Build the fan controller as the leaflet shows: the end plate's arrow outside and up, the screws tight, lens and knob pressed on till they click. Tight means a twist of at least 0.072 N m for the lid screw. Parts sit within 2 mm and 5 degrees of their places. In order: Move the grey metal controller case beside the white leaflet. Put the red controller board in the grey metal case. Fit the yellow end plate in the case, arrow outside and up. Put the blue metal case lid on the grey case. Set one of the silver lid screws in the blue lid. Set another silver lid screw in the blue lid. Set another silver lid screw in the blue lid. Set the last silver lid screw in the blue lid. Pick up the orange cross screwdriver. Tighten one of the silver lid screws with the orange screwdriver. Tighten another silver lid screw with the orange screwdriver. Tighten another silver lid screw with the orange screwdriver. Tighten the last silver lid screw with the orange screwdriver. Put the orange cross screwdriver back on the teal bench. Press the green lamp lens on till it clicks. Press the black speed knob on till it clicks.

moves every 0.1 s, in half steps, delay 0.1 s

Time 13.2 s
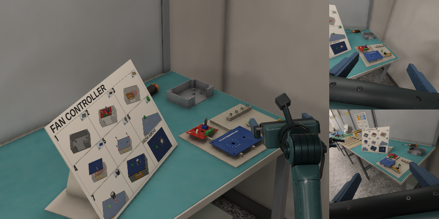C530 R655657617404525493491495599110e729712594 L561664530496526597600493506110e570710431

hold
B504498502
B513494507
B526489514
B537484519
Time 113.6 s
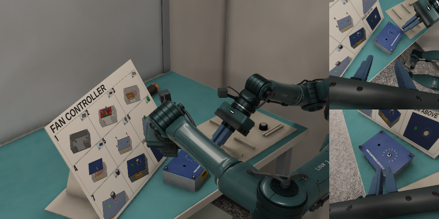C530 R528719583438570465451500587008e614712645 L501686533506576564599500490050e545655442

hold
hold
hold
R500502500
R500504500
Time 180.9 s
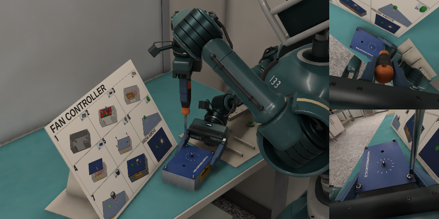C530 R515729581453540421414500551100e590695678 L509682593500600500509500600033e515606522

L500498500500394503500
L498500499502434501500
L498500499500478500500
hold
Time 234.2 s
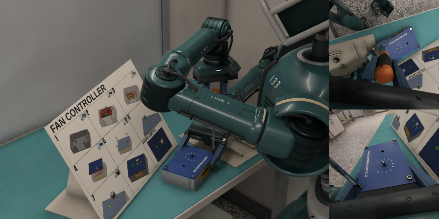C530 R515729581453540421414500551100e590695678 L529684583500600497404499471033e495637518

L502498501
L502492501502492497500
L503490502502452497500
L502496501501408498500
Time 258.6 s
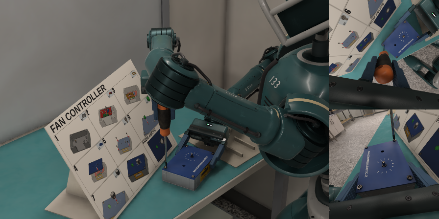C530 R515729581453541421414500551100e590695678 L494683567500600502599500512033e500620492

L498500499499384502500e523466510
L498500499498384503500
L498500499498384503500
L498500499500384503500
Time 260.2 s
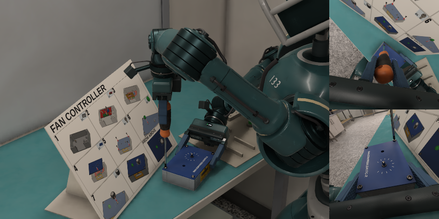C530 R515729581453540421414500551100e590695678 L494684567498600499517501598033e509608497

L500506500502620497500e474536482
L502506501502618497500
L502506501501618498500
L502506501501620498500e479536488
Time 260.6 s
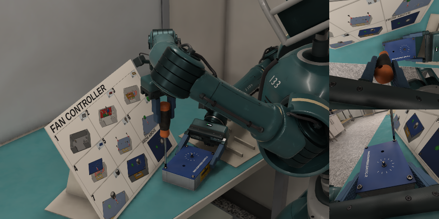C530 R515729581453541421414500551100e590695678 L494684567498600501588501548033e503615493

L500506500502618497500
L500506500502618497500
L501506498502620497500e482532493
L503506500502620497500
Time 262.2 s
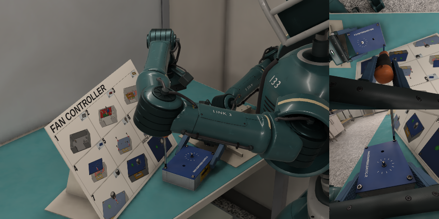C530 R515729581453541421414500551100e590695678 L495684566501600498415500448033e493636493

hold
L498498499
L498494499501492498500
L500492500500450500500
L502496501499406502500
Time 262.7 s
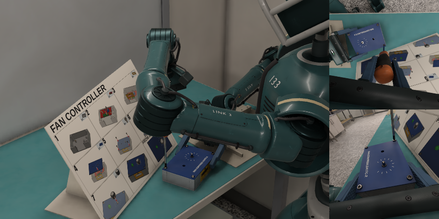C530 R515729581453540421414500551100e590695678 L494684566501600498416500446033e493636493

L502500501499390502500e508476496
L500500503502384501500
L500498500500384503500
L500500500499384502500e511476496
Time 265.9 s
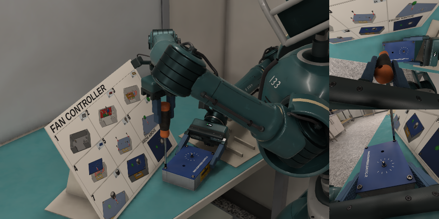C530 R515729581453540421414500551100e590695678 L494684567499600501582501557033e503615494

L503506500502618497500e480534489
L503506500502620497500
L503506500502618497500
L501506498501618496500e484532495
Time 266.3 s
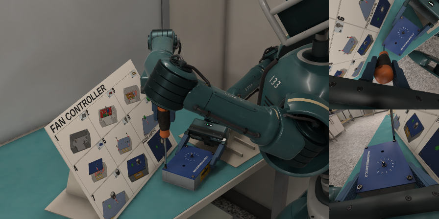C530 R515729581453540421414500551100e590695678 L495684567500600501596501472033e499622492

L500506500501620496500
L501506498501620496500
L501506498502618497500e488528498
L501506498502618497500
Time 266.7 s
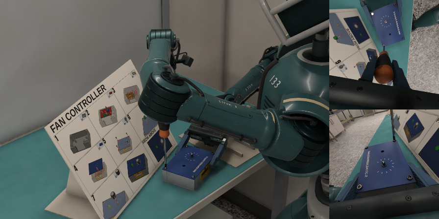C530 R515729581453540421414500551100e590695678 L495684566501600500538500408033e496629492

L500506500500618497500
L498506499500618497500
L498506499502620497500e492524501
L498506499502610497500
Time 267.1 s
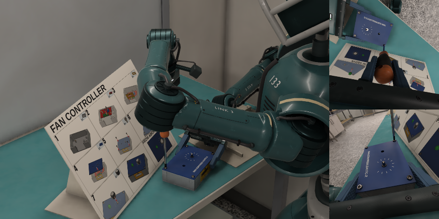C530 R515729581453540421414500551100e590695678 L495684566501600498452499412033e494634493

L500506500501568498500
hold
L500506500501506498500
hold
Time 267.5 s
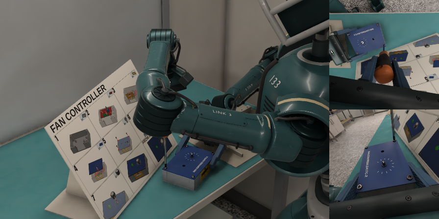C530 R515729581453540421414500551100e590695678 L495684566501600498415499448033e493636493

hold
L500498500
L500494500500492500500
L500492500500450500500
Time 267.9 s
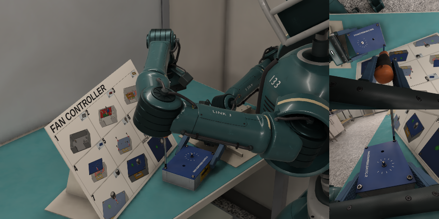C530 R515729581453540421414500551100e590695678 L494684566501600498415500448033e493636493

L502496501500406500500e508478496
L500500500499390502500
L499500502499386502500
L500498503500384503500
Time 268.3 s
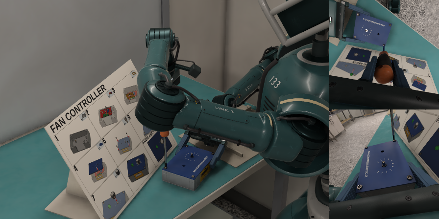C530 R515729581453540421414500551100e590695678 L495683566502600499468500405033e494633492

L500498500500384503500e511472496
L500500500500384500500
L500500500500382500500
L499500502499384502500e516470500
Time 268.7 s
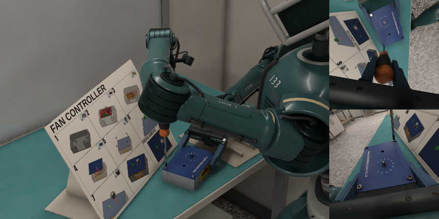C530 R515729581453540421414500551100e590695678 L495683566502600501554500416033e496628491

L499498502499386502500
L499498502499384502500
L500500500500384503500e517468504
L500500500500384503500
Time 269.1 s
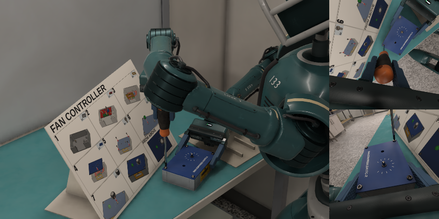C530 R515729581453540421414500551100e590695678 L494683567501600502599500489033e499622492

L498498499499382502500
L498500499499384502500e521466512
L498500499499386502500
L498500499499384502500e526464516
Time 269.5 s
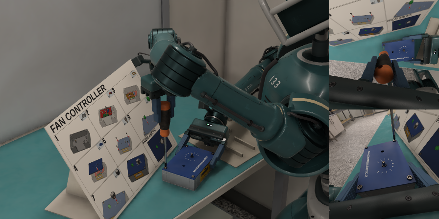C530 R515729581453540421414500551100e590695678 L494683567498600502570500571033e504614493

L498500499499384502500
L500498497499384502500
L500498497499384502500e532466521
L498500499499384502500
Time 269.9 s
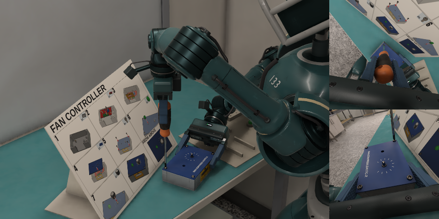C530 R515729581453540421414500551100e590695678 L494683566498600500489500599033e509607497

L500500500499392502500
L501506498499434502500
L501510498
L498508499500498500500
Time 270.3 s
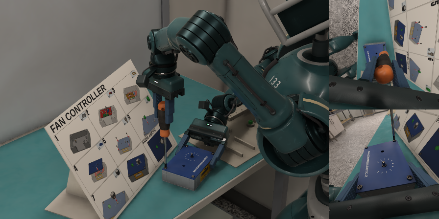C530 R515729581453541421414500551100e590695678 L494684566499600499432500573033e515601501

L498508499500508500500
L500508500500548500500
L500508500500592500500
L499506502501610498500e469530478
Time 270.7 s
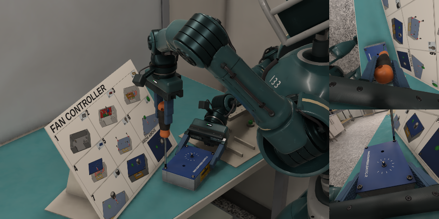C530 R515729581453541421414500551100e590695678 L494684566498600499452500588033e514602500

L499506502501614498500
L499506502501616498500
L500506500502614497500
L500506500502614497500e474534482
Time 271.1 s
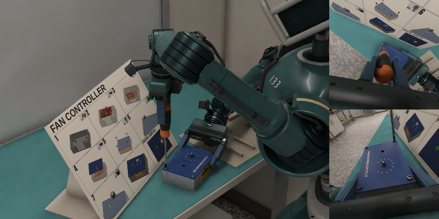C530 R515729581453541421414500551100e590695678 L494684567498600500535501594033e507609496

L502506501501616498500
L502506501501614498500
L502506501502614497500
L500506500502614497500e480534489
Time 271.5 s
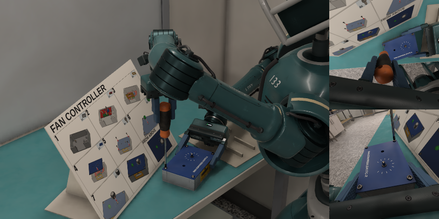C530 R515729581453541421414500551100e590695678 L494684567499600501594501534033e502616493

L502506501502614497500
L502506501502614497500
L501506498502614497500e484532495
L501506498502614497500
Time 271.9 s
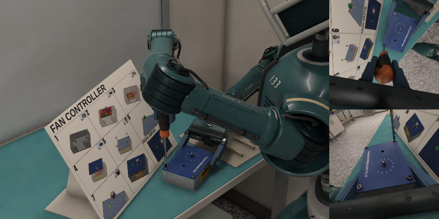C530 R515729581453541421414500551100e590695678 L494684567500600501587500452033e498623492

L501506498502608497500
L500506500501568498500
L500506500501526498500
hold
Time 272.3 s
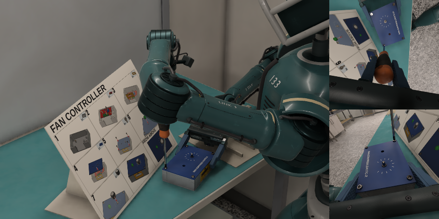C530 R515729581453541421414500551100e590695678 L495684566501600501545500411033e496628491

hold
L500506500501550498500e497510500
L500506500501590498500
L500506500501566498500
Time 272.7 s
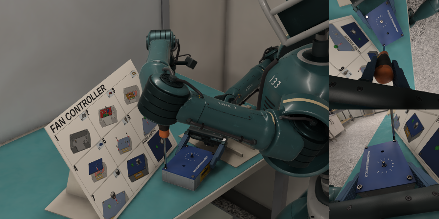C530 R515729581453541421414500551100e590695678 L495684566501600500522500403033e496629491

L500506500501526498500
hold
hold
L500506500501552498500
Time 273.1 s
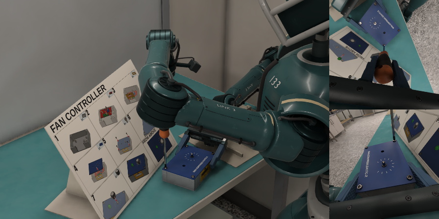C530 R515729581453541421414500551100e590695678 L495684566502600500504500400033e495631492

L500506500501590498500e493516502
L500506500501566498500
hold
hold
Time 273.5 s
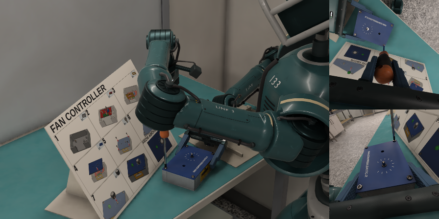C530 R515729581453541421414500551100e590695678 L495684566501600499464500407033e494632492

L500506500500506500500
L500506500500504500500
L500506500500494500500
L500504500500486500500
R500500500 L500498500501488498500
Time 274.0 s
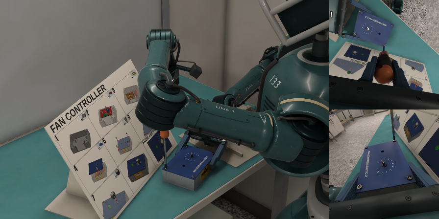C530 R515729581453540421414500551100e590695678 L495684566501600499467500406033e494632492

L500490500501490498500
L500480503500462500500
L499474502499428502500
L500472500499414502500
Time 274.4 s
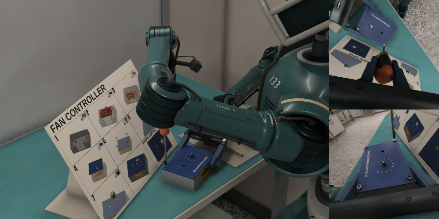C530 R515729581453540421414500551100e590695678 L495681566502600500491500400033e495631492

L500474500500414500500e515468497
L499476502500412500500e517466498
L499476502499410502500e516468500
L499476502499412502500e516470500
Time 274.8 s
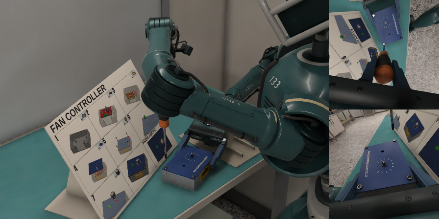C530 R515729581453540421414500551100e590695678 L495676566502600501555500417033e498624491

L499478502500418503500e517472498
L500488500500450500500e511482499
L500496500500484500500
L500500500500498500500
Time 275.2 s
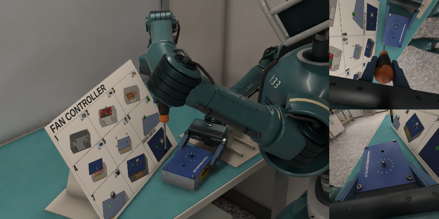C530 R515729581453540421414500551100e590695678 L495672567501600502588500452033e501619492

hold
R500500500500500500514
hold
hold
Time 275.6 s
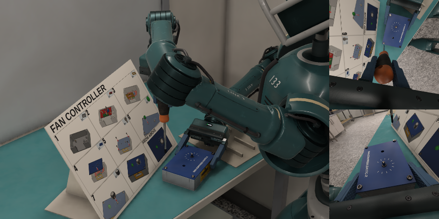C530 R515729581453540421414500551107e590695678 L495672567501600502588500452033e501618492

hold
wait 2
L506502502514502498500
L512506504529506495500
L515510504542510490500
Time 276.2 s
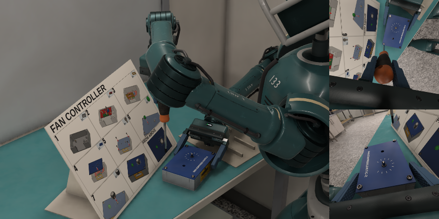C530 R515729581453540421414500551110e590695678 L495672567501600506587502451033e501619489

R502498501 L518510507550512489500
R507490513 L519510508554512490500
R516480528 L522510507554512490500
R524472540 L522510507554512487500
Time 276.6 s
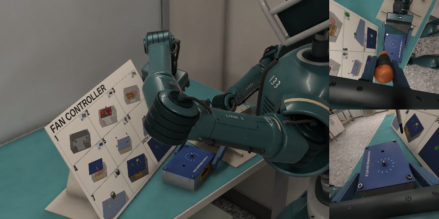C530 R515728582453540421414500551110e591693679 L499675568510591541583515447033e500631472

R528464545 L521510506554512487500e516574431
R523456542505498497500 L522510505556512488500e523574436
R518446529512496494460 L523508503554512490500
R505434507520494491460 L522508502554514490500
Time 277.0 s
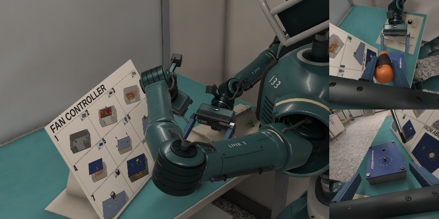C530 R521720592454542422414500551110e600682684 L504677570522565573580530448033e503648456

R492424488528494487460 L521510499553514488500
R483414479535494485460 L516508500543510491500
R482406478541494481460 L511506499533506493500
R483404476543494481465 L506504499518504497500
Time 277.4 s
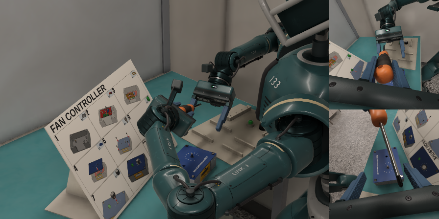C530 R520702590462561431412498547081e589678684 L508679570533532589578543455033e508666449

R480406474546492481500e330430444 L501502498506502499500
R480408474549490477500e341402424
R480410474549490477500e367388410 Le500498500
R481418472549492477500e395390401
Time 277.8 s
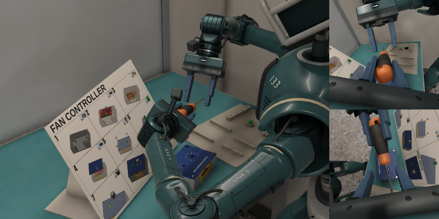C530 R515681584478586454409498541046e553664673 L508680569535524590578545457033e509670448

R483434473546492481500e426394403
R489478478529494490500e468428441
R496518489511498496500e492480484
R498522499e499506502
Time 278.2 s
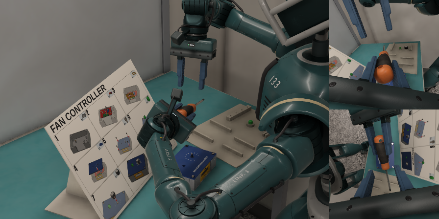C530 R512668578493598482407500536046e537642654 L508680569535524590578545457033e509670448

R498510499e500504503
hold
hold
R500512503500502500500
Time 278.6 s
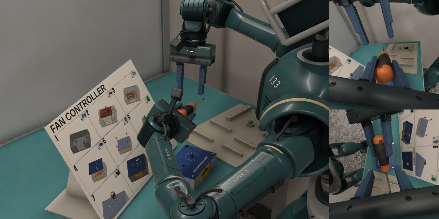C530 R511671578493598483407500536046e536643654 L509680569535524590578545457033e509670448

R499526504498504499500
R500536503498506499500
R500540500498506499500
R498536499
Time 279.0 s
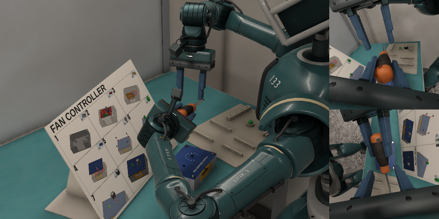C530 R511676579493598482408501538046e537645655 L509680569535524590578545457033e509670448

R498534496500502500500
R499530494
R499524494
R500514497
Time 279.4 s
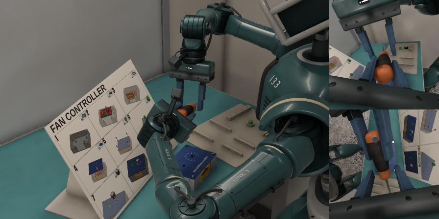C530 R511683578493598482408501540046e536649656 L509680569535524590578545457033e509670448

hold
R500500500
hold
R500500500500500500460
R500500500500500500460
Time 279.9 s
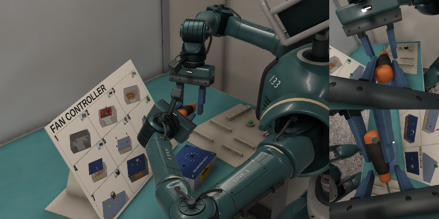C530 R511685578493598482408501540046e536650656 L509680569535524590578545457033e509670448

R500500500500500500460
R500500500500500500465
hold
hold
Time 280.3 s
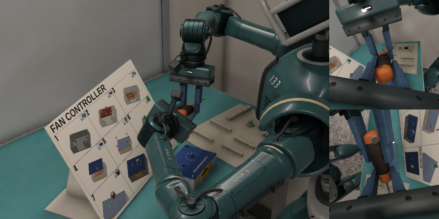C530 R511685578493598482408501540026e536650656 L509680569535524590578545457033e509670448

hold
hold
L500500500500500500517
hold
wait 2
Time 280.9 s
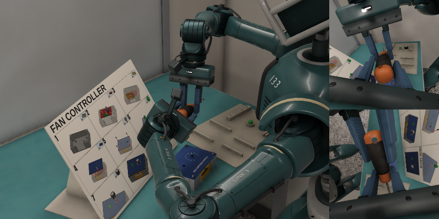C530 R511685578493598482408501540026e536650656 L509680569535524590578545457046e509670448

hold
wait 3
L492494484
L486490466
L480486448
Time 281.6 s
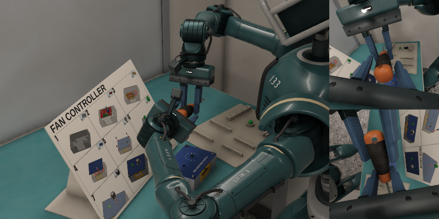C530 R511685578493598482408501540026e536650656 L508679568536525590578545457050e510670447

L475484439500498500500
L467484438497492495500
R500498503500502500500 L461486443490482490500
R500500516500514500500 L453488453484470485500
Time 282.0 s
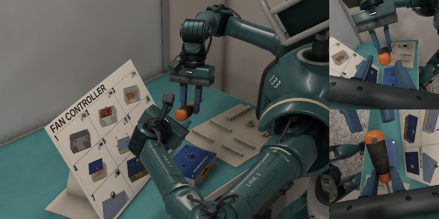C530 R511685578493598482408501540026e536650656 L502676555533525591580544459050e518667439

R501502531498528499500 L452490461481462479500
R503504548498542499500 L450494463479460478500
R502504558498550499500 L449498462479460478500
R501504562497554498500 L447502460479458478500
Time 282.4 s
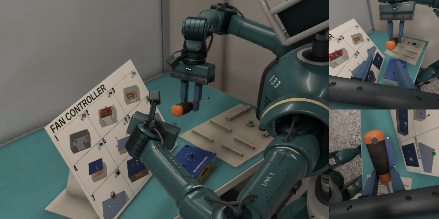C530 R511686584490598483418502558026e541651661 L492674545513534593594527478050e527662433

R499504563497556498500 L449506462479458478500
R497504562497554498500 L450508460479458478500
R496506563498554496500 L453510460479460478500
R492508565498554496500 L461510466482466483500
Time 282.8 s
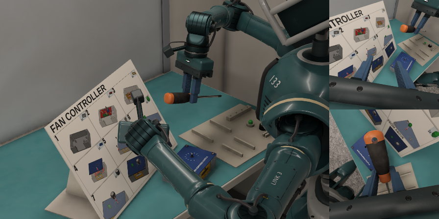C530 R511687598485598485449505586026e551652671 L480674536490548587599508506050e531660430

R490508564497554498500 L470508476487476487500
R489508565497556498500 L484504488493488492500
R488510567497556498500e544502525 L495502496498496499500
R484512564495554496500e539502521
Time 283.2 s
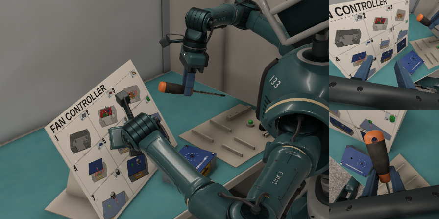C530 R510689613482598489490509599026e561653677 L474676531480557580597500524050e531659430

R483512563495554496500e533504516
R482514565497554498500
R479512565497554498500
R477514564495554496500
